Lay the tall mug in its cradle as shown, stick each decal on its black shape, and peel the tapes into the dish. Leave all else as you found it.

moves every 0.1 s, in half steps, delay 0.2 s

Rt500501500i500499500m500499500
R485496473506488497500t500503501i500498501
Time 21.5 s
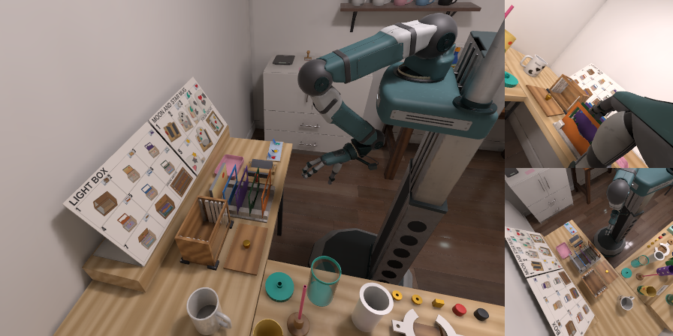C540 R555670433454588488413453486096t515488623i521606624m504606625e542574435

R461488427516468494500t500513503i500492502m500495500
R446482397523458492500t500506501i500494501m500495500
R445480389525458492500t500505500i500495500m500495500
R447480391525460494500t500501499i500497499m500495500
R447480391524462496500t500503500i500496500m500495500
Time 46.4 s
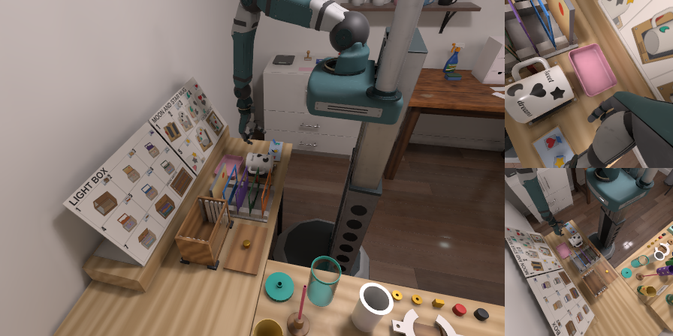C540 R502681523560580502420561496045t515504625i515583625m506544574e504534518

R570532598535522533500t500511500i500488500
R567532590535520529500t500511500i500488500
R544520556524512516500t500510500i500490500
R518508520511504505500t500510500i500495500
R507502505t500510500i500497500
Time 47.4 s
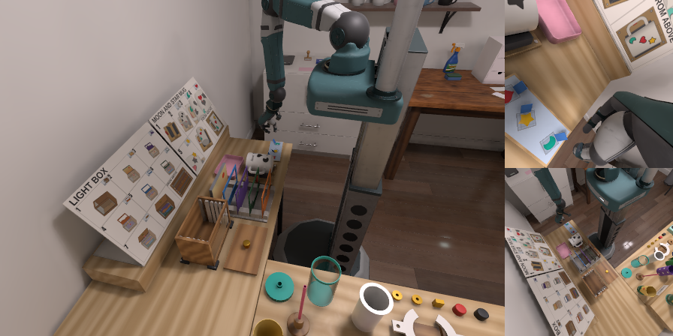C540 R518689546539590518410534526008t515529624i516558624m506544574e520543537

Rt499498502i498509503m500500501
Rt500501500i500501500
Rt501506498i501495498m500500498
Rt500497501i499505501m500500501
R504516498500502502500
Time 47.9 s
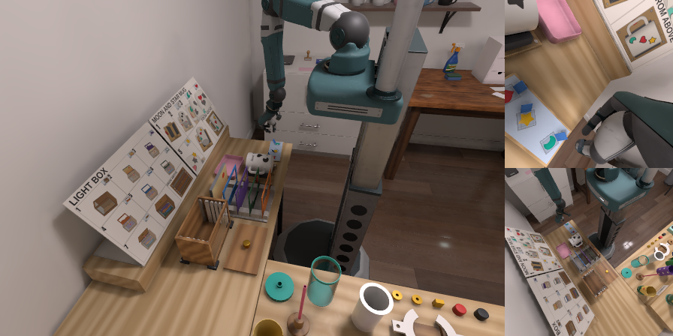C540 R518689546539590518410534526000t516537622i517553622m506544573e520543537

R508540497503508506500m500500502
R510550497503508506500
R508544497502506504500
R508532495
R506526495
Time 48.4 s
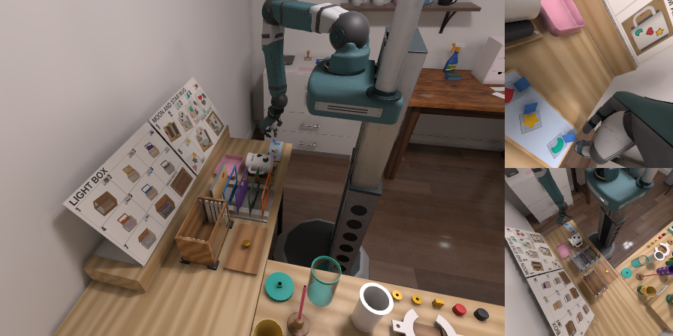C540 R519698545537591517410530531007t515531624i515562625m506544574e521553539

R504518498
hold
hold
hold
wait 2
R498498498
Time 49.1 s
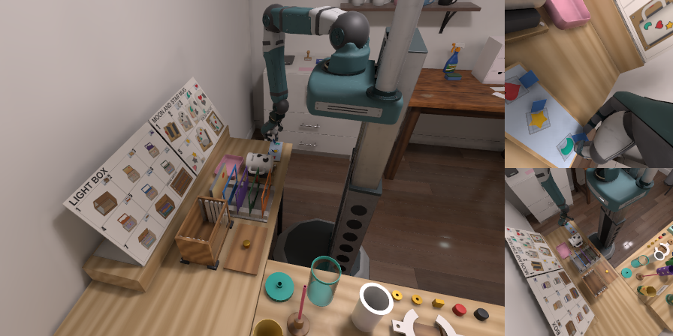C540 R520702545537591518410530532007t515531624i515562625m506544574e521557539

hold
R500500500
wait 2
Rt500505500i501496500
hold
Rt500505500i501495500
Rt500504500i500496500
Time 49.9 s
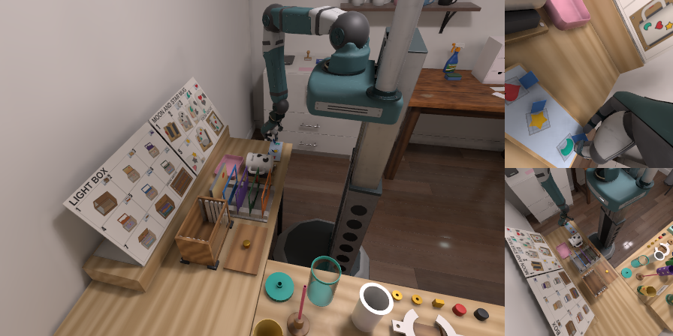C540 R520702544537591518410530532005t515533624i516561625m506544574e521557539

Rt500504500i500496500
Rt500504500i500495500
Rt500504500i501495500
Rt500504500i501495500
R500494500t500504500
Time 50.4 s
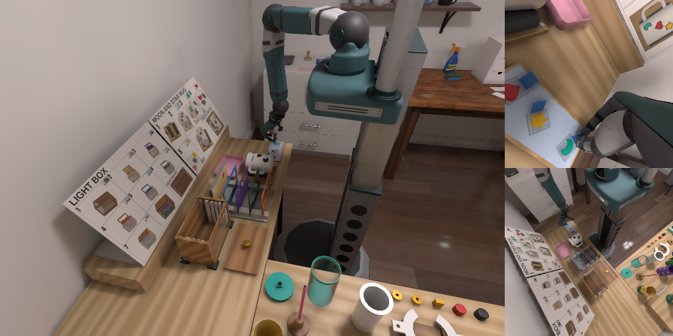C540 R520702544537591518410530532000t515539624i516554626m506544574e521557539

R500468498t500502500i500498500
R495438492500492498500t500503499i500496499
R486414475499470488500t500508497i501491497m500500498
R476402456498448478500t501514495i502487495m500500497
R470408441498432474500t501515494i502486494m500500497
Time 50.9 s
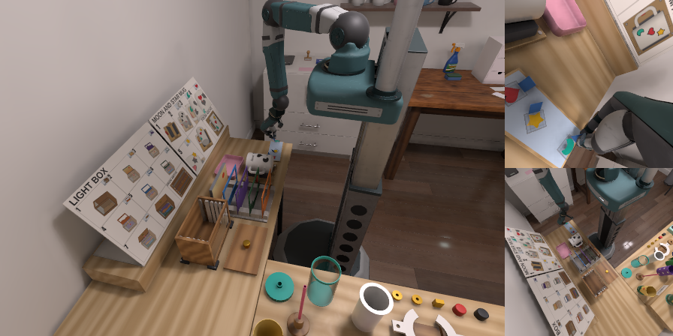C540 R519693543537591520409532527000t515540625i517552626m506544574e519544536

R467426433497422472500m500500497
R471456430495420472500t502515495m500500497
R475484428495420472500t502514495m500500497
R479498428496418474500m500500497
R483502429496418476500
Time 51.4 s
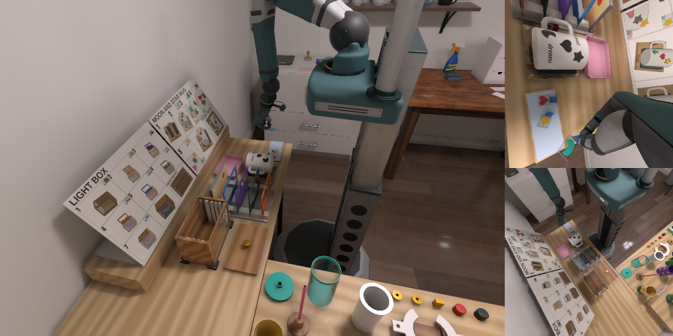C540 R512673527536582544422553465000t515541624i516551625m506544570e508526519

R489502429494418476500m500500497
R493500430492418477500
R495500432492418479500m500500497
R498500436490420479500
R504500437490418479500
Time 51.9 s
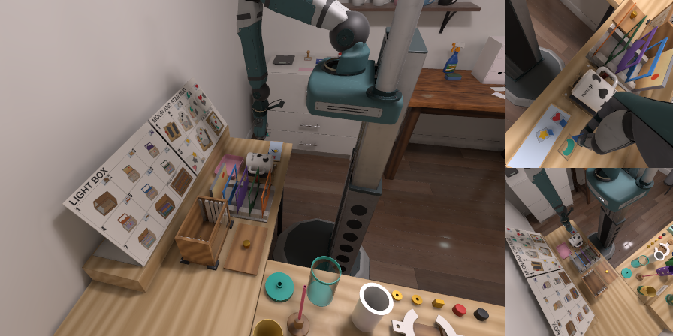C540 R507673509511580559483560422000t515541624i516551625m506544566e498526501

R506500441488420479500m500501498
R511498443486420479500
R513498445484420479500
R517498448482420478500
R517500450480420478500
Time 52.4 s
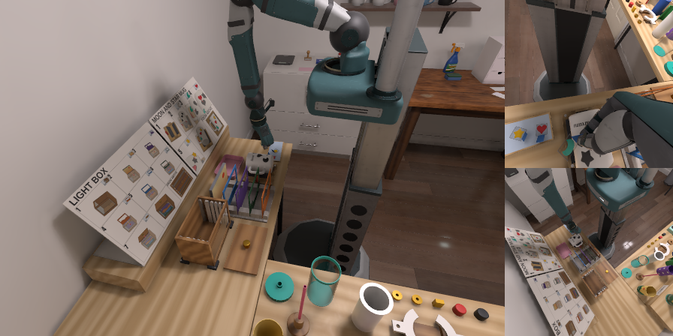C540 R508673491484587547555548431000t515541624i517551625m506545563e493526483

R517500450478422478500
R516498452478428478500
R509498471487456485500
hold
hold
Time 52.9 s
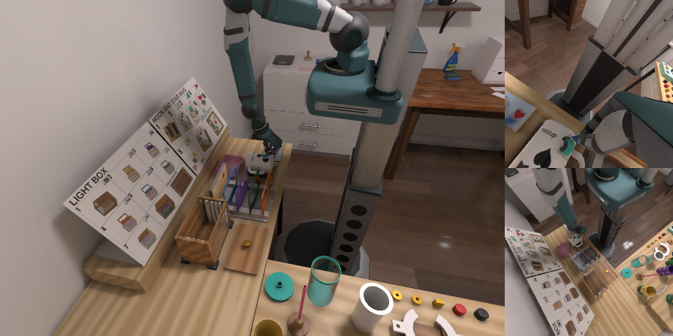C540 R512673476480597515595523480000t515541624i517551625m506545563e491528469

hold
hold
hold
R503516508498500502500
R504528518496500504500
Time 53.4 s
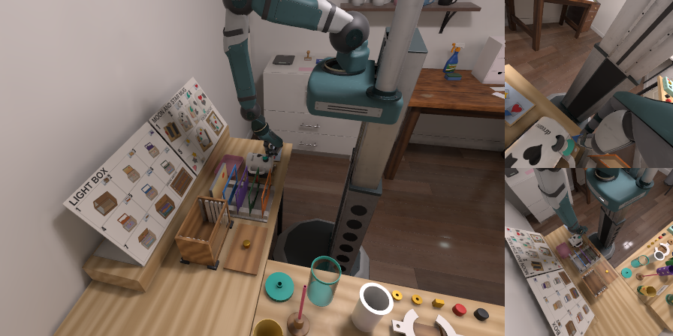C540 R512673476480597514596522482000t515541624i517551625m506545563e491528470

R504524516496502502500
R503516510
hold
R500502500
hold
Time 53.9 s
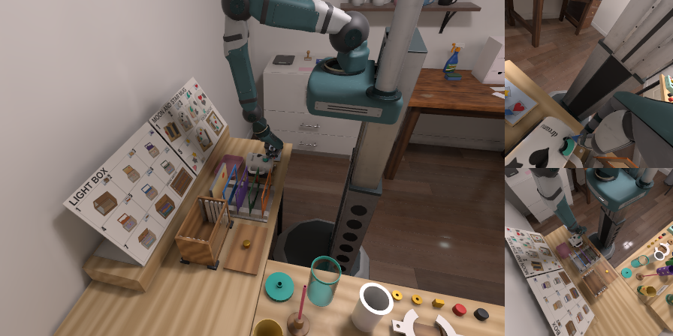C540 R513678479479597512595523481000t515541624i517551625m506545563e490533474

hold
R500500502
R500502502500502500500
R500504502
R500504502
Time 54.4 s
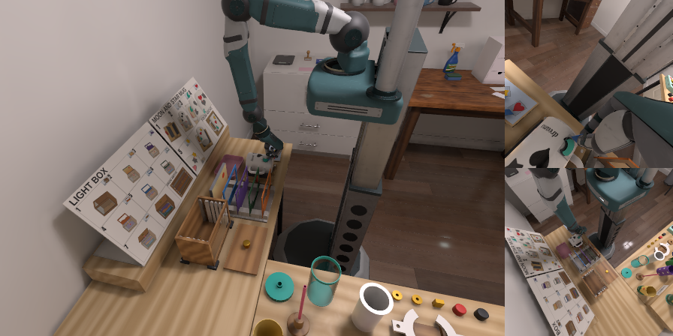C540 R513678479479597512595523480000t515541624i517551625m506545563e490533475

R500504502
R502504502
hold
R500502502
hold
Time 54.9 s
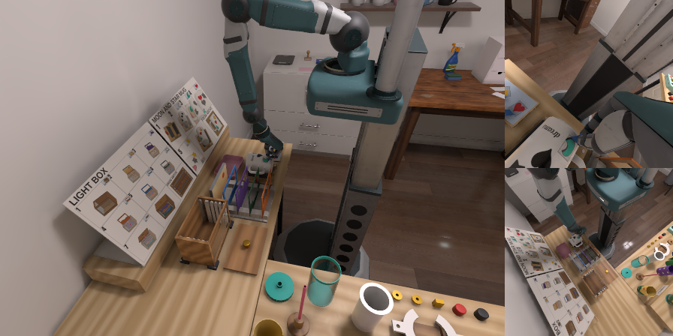C540 R513679479479597512595523480000t515541624i517551625m506545563e489534475

hold
R500498498
R500494498
R500490496
R500484496t503514495i502487495
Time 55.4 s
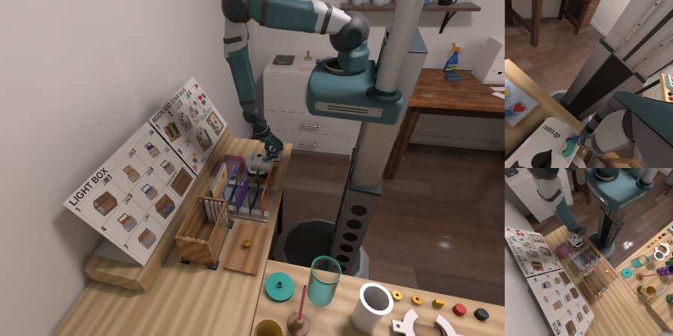C540 R513679479479597513595523480000t515541624i517552625m506545563e490534475

R497478494502500500500
R497474492
R499476492
R499484492500498500500
R498490496
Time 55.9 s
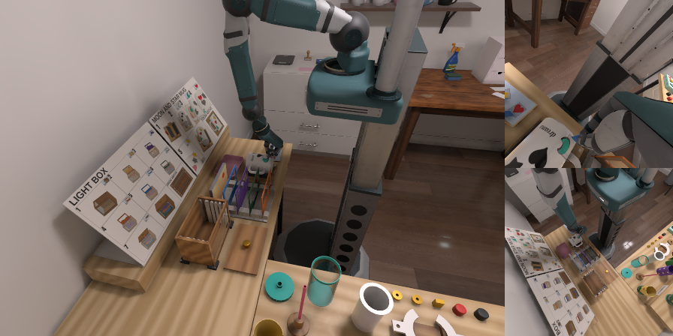C540 R513674478479597514595524480000t515542624i516552626m506545563e491528472

R498492498500500500500
R500496500
R502498502
hold
hold
